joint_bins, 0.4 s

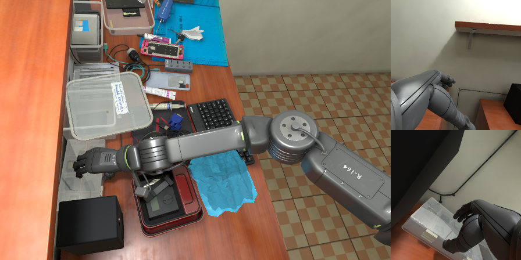R joints 72 64 -88 64 -118 19 -149, 658 -516 56, 34 -6 -94, 93 -16 34, 47, tips 13 11 105, 18 70 105, 4 71 105, -10 72 102, -23 73 92. L joints 119 25 -109 136 38 -77 163, 457 -36 256, 40 -63 -66, -90 -41 -16, 81, tips 13 10 103, 18 -89 104, 3 -90 105, -11 -90 102, -24 -88 86. Torso joints 611. Camera 549 -256 725, -22 -47 -85, -97 17 16

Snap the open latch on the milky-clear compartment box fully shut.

123 124 128 122 126 122 130 163 128 125 128 128 130 128 127 129 128 128 128 128 128 128 128 128 128 128 128 128 128 128 255 128 128 128 128 128 128 128 128 128 128 128 128 128 128 128 128
